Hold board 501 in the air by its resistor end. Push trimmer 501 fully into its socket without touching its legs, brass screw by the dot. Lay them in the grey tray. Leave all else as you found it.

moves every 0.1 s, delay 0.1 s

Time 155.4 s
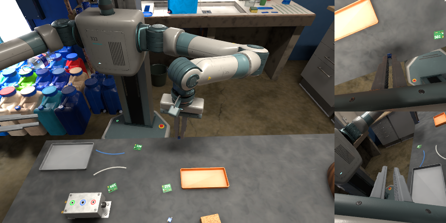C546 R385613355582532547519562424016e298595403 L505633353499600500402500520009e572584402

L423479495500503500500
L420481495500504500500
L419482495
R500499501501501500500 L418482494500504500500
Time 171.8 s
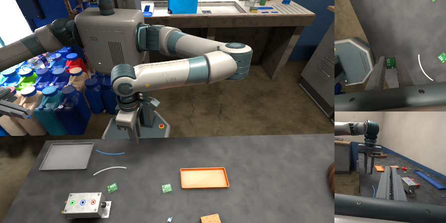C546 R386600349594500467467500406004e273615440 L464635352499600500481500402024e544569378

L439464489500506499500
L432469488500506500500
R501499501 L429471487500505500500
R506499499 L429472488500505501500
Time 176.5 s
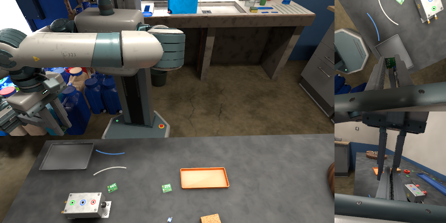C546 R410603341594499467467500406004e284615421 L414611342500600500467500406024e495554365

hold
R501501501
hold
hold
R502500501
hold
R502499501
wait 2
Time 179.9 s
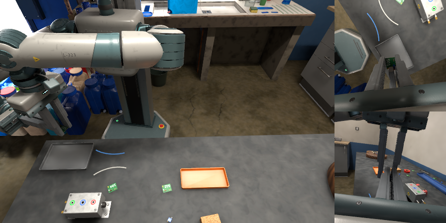C546 R410605341594499467467500406004e285617421 L414611342500600500467500406024e495554365

R501497501
hold
hold
R501498501500500500514
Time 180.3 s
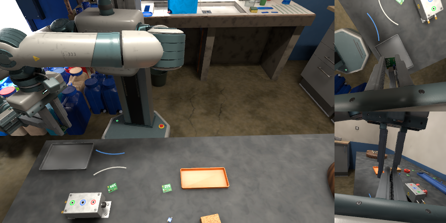C546 R410604341594500467467500406004e285616421 L414611342500600500467500406024e495554365

hold
hold
hold
R498499502
R492499504
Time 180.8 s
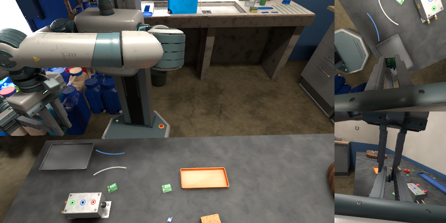C546 R410604341594500467467500406018e285616421 L414611342500600500467500406024e495554365

R482499508
R470499512
R458499516e479505533 L499506501
R447499520e475504542 L495518501
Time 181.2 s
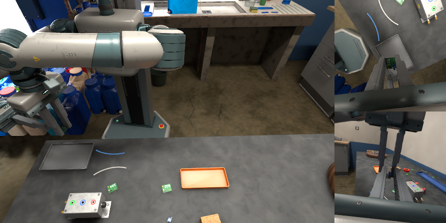C546 R402604344594500467467500406018e280617427 L414611342500600500467500406024e495554365

R440500523 L490537501
R435500524 L485557500
R437499523 L484570500
R442499521 L486573500e489540489
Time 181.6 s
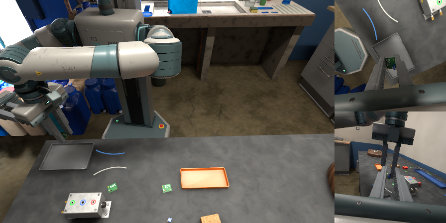C546 R383605351594500467467500406018e272617443 L409626342501600500467501406024e492562362

R453499518 L491568500499500501500e493537491
R466498514 L496558501e496532493
R477498510 L499546501e498526495
R487499506 L500534501
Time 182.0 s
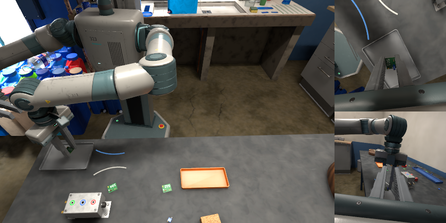C546 R370604355594500467467500406018e268617452 L407644342500600500467500406024e490570360

R493499504 L501522501
hold
L501504501
hold
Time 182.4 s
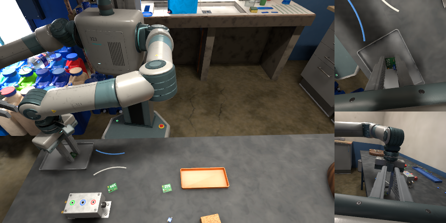C546 R368604356594499467467500406018e267616454 L407651342500600500467500406024e490575359

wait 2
L501500501
L501501501
L501503501
L501504501
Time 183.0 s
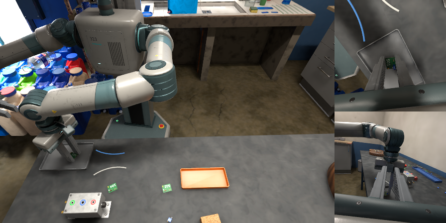C546 R367604356594499467467500406018e267616454 L407651342500600500467500406024e490575359

L501504501
L501503501
L501503501
L501502501
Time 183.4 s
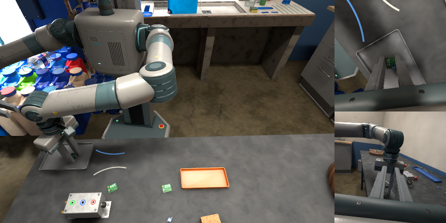C546 R368604356594500467467500406018e267616454 L407653342500600500467500406024e490576359

L501502501
L501499501
hold
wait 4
L501499501500500500514
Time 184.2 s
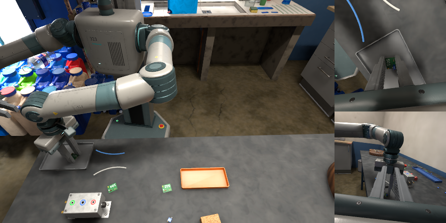C546 R368604356594499467467500406018e267616454 L407653342500600500467500406024e490576359

hold
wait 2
L501498500
L501492500
L501482501
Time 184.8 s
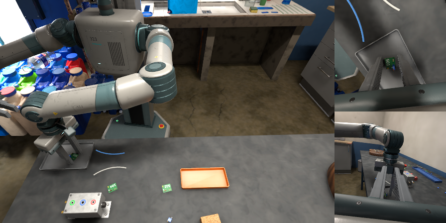C546 R368604356594499467467500406018e267616454 L407653342500600500467500406038e490576359

L501466501
L501453501
L501443501
L502441501
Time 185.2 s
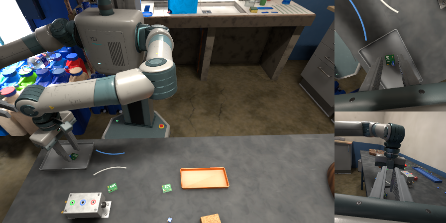C546 R368604356594499467467500406018e267616454 L407645342500600500467500406038e490572360

L501449501e497474506
L501461501e497480505
L501475501e497486504
L501485501
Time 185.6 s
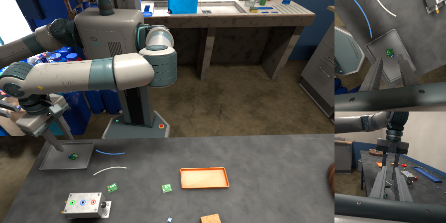C546 R367604356594499467467500406018e267616454 L407628342500600500467500406038e490563362

hold
hold
hold
hold
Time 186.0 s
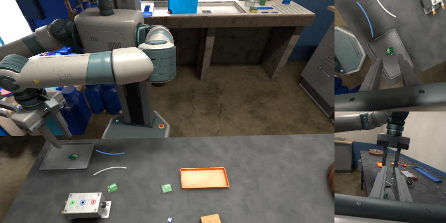C546 R368604356594499467467500406018e267616454 L407626342500600500467500406038e490561362

hold
hold
hold
hold
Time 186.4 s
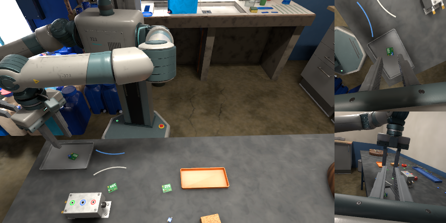C546 R368604356594499467467500406018e267616454 L407626342500600500467500406038e490561362

hold
hold
hold
hold
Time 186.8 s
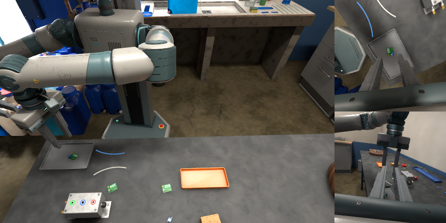C546 R368604356594499467467500406018e267616454 L407626342500600500467500406038e490561362

done
